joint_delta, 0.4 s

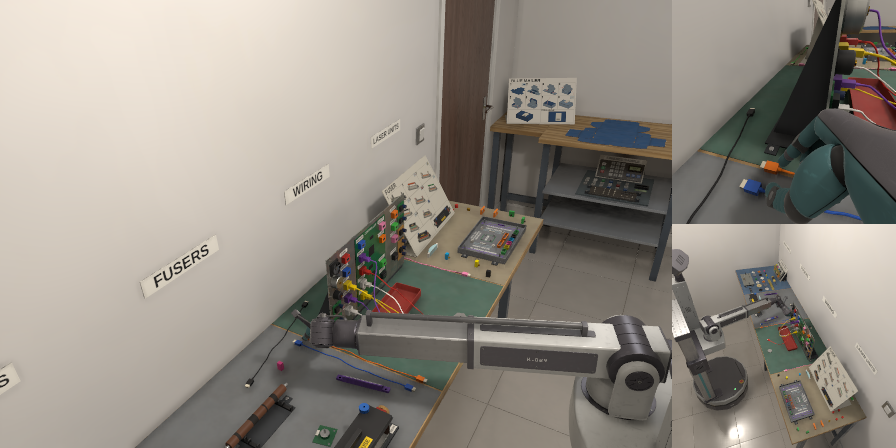R joints -7 87 253 -51 -71 133, 890 -47 919, 63 -14 -77, -21 -98 0, 7, tips 15 29 122, 15 67 123, 6 36 87, -9 32 79, -18 32 70. Torso joints 601. Base. Camera 315 1066 1964, 34 -81 -47, -94 -35 -6

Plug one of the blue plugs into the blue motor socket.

R509476540493518517499t500500500i500498500m500500500r500500499l500500501 B500500500
